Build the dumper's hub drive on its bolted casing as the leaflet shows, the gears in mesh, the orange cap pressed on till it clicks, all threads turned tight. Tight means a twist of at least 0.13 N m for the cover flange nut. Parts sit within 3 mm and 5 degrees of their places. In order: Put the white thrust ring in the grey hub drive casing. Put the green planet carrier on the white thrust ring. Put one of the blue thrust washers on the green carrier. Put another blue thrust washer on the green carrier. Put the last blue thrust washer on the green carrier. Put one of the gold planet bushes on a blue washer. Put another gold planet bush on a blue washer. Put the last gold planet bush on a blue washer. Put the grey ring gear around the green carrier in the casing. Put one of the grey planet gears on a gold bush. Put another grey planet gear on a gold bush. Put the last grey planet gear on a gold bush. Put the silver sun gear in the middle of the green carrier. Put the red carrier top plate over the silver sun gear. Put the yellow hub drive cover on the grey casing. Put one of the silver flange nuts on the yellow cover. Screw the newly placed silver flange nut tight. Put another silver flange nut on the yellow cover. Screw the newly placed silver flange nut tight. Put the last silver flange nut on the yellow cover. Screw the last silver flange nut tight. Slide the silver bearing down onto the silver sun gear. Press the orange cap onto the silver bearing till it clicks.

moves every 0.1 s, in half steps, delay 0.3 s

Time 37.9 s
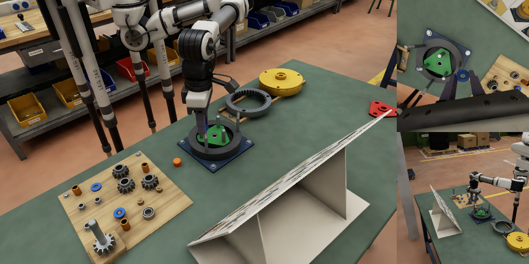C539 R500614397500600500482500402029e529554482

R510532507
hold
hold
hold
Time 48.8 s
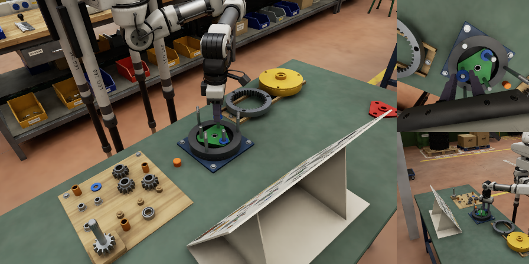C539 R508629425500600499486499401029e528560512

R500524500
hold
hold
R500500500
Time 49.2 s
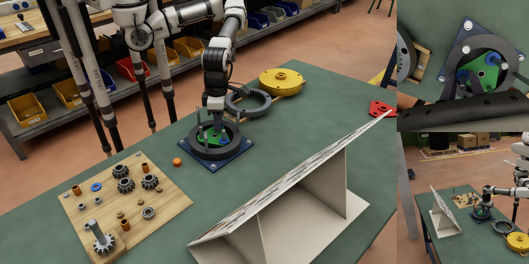C539 R508637425499600500486499401029e529564512

hold
hold
hold
R500500500500500500510
R500500500500500500508
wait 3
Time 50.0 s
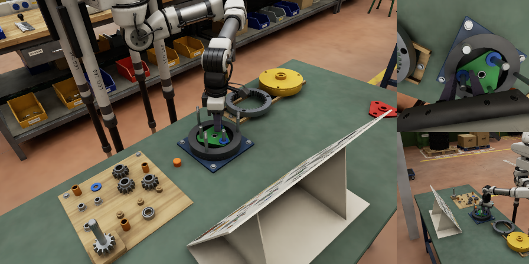C539 R508637425499600499486499401029e529564512

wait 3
R500478500
R499452497500500500505
R492426491
R485412482
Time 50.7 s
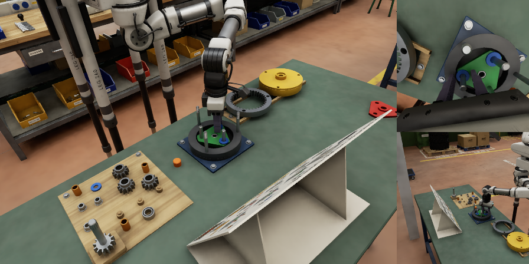C539 R508637425499600500486499401037e529564512

R466426462
R447452443
R432484430
R426506424
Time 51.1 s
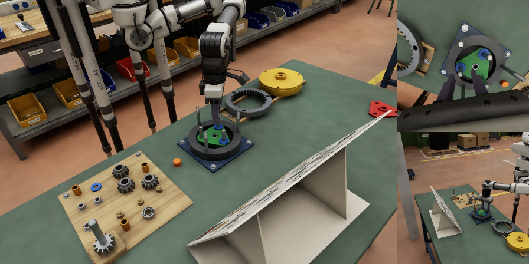C539 R507623423500600499486499401037e528557511

R419516426
R416516429
R413516432
R411516438
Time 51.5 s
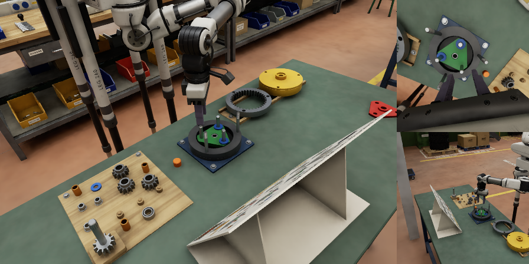C539 R494618410500600500485500401042e529553492

R407516443
R404516446
R403516450498502499500
R401516455
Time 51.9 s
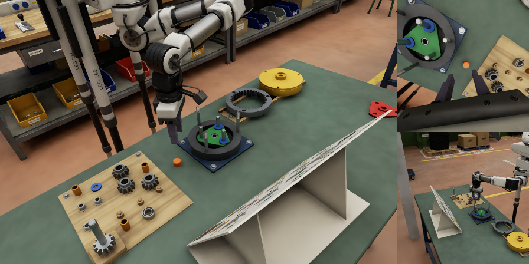C539 R474622394500600500486500401042e525553463

R397516460
R395516466
R396516471
R395516474
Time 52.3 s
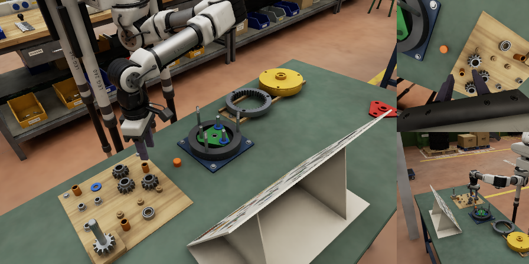C539 R456625384500600500485500401042e518553447

R395522479
R401528483
R428538487
R460542493500502500500
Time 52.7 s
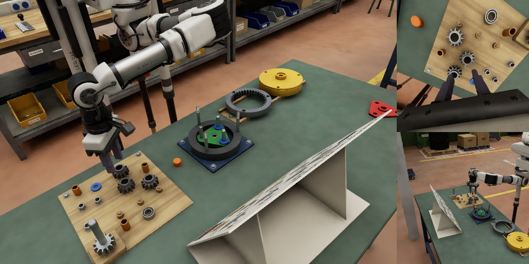C539 R434628378500600500485500401042e506555429

R486528498
hold
hold
hold
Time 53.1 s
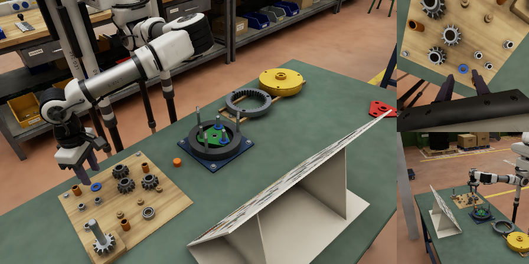C539 R419635375500600500484500401042e495559418

R500500500
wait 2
R502522501
R504542501
R502548501
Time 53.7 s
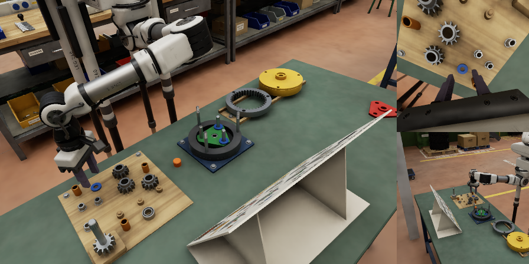C539 R418636375500600500484500401042e494560418

R500536500
R500520500
hold
hold
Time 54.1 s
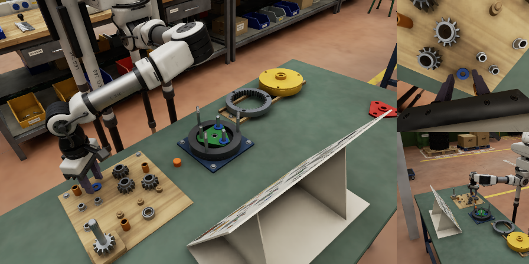C539 R418645375500600500484500401042e494564417

R500500500500498500475
hold
hold
hold
hold
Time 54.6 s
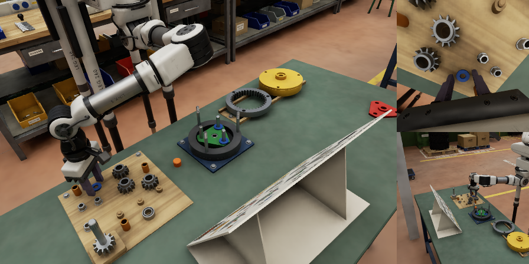C539 R419646375500600500485500401042e494565417

hold
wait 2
R506476502
R515452507
R540440519
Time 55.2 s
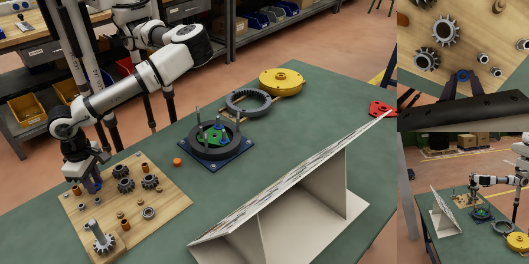C539 R419646375500600500485500401029e494565417

R569444533
R589452543
R594460547
R596468548
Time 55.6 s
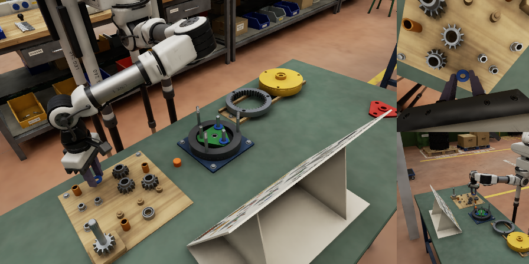C539 R424636378500600500485500401029e502558424

R598474548
R600476547500502500500
R600476547
R600476549
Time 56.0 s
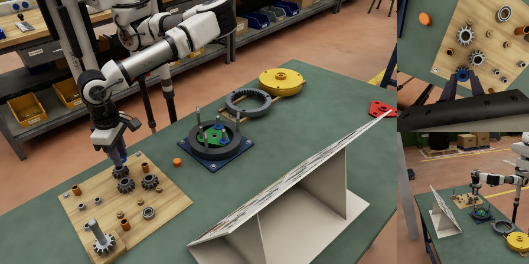C539 R441629386500600500485500401029e513554438

R600476549
R600478549
R598480548
R600486549503500499500
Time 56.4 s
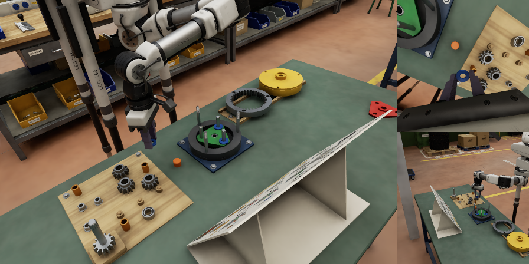C539 R465623398500600499484499401029e526551467

R596492548
R576508537
R551520525
R524518512
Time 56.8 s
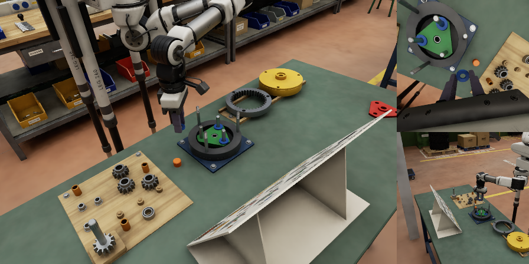C539 R483620407500600499484499401029e529551484

R508508502
hold
R500500500
hold
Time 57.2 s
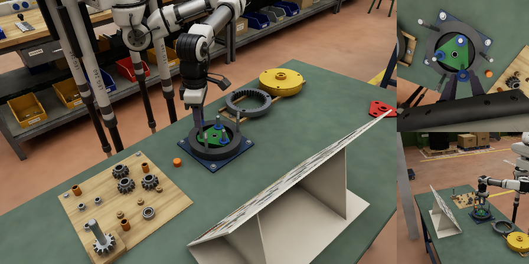C539 R494622413500600500484500401029e529554495

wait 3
R500508500499500502500
R500518500
R500526500501500503500
R498530499
R498536499
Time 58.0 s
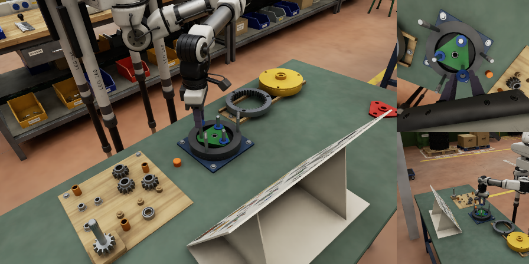C539 R494623413500600500484500401029e529554495

R500542500
R500544500
R500540500
R500524500
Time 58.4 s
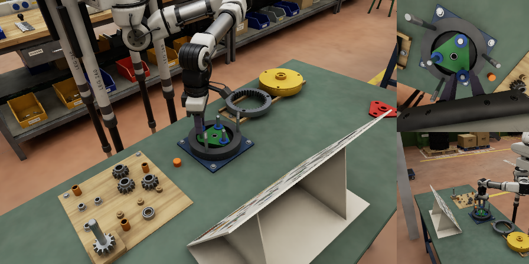C539 R494629413499600500484500401029e530557494

hold
hold
R500500500500500500510
R500500500500500500508
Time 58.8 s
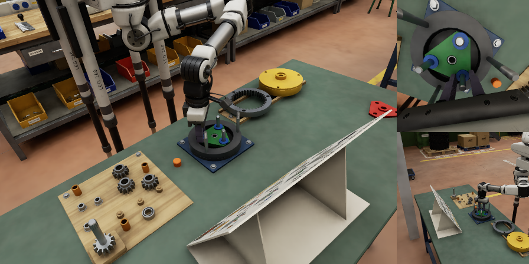C539 R494637413499600500484500401029e531561493

hold
hold
hold
hold
hold
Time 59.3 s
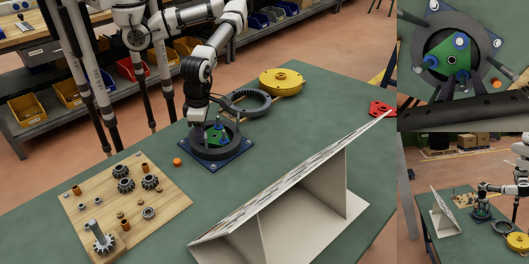C539 R494637413499600500484500401039e531561493

hold
R500478500
R500456500
R500440500
R498438499
R489440494500504500500
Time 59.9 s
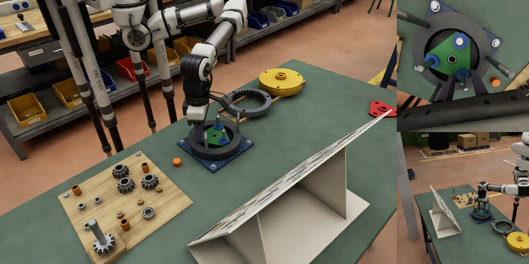C539 R494632413499600500484500401037e531559494

R477446486500508500495
R450464471500512500500
R426484457501512498500
R410500448500512500500
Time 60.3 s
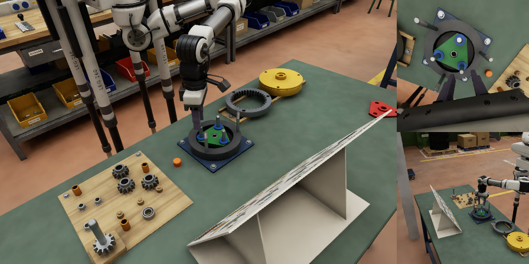C539 R493621412499600500482500402037e529554495

R408510447500512500500
R410518448498510499500
R410524448498510499500
R411530450500510500500
